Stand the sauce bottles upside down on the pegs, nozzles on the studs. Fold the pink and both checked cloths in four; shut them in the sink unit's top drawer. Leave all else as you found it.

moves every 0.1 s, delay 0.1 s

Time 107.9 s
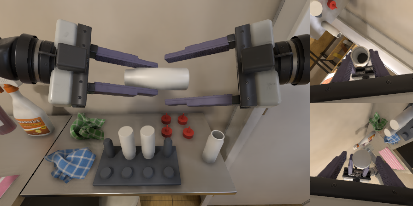C537 R506535315412533534500571429084e614565269 L500535315588533533501429571045e386561273 E500537

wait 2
R500501500499500501495
hold
R500500500500500500500
hold
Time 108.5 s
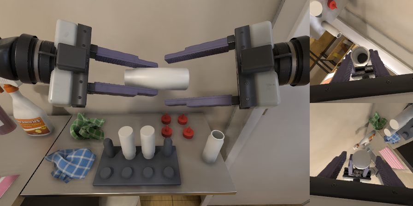C537 R506535315412533533499570429084e614566269 L500535315588533533501429571045e386561273 E500537

hold
R500500500500500500495
hold
R500500500500500500495
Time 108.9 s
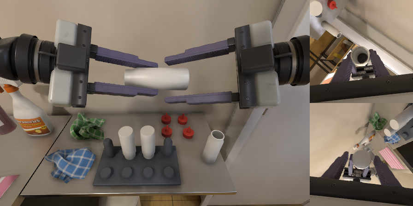C537 R506535315412533534499570429074e614565269 L500535315588533533501429571045e386561273 E500537

hold
R500500500500500500495
hold
R500500500500500500495
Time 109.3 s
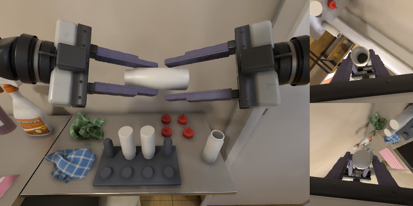C537 R506535315412533534499570429064e614565269 L500535315588533533501429571045e386561273 E500537

hold
R500500500500500500495
hold
R500500500500500500495
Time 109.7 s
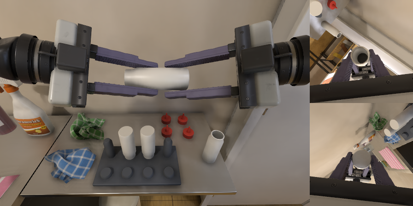C537 R506535315412533534499570429054e614565269 L500535315588533533501429571045e386561273 E500537

hold
R500500500500500500495
hold
R500500500500500500495 L500499500
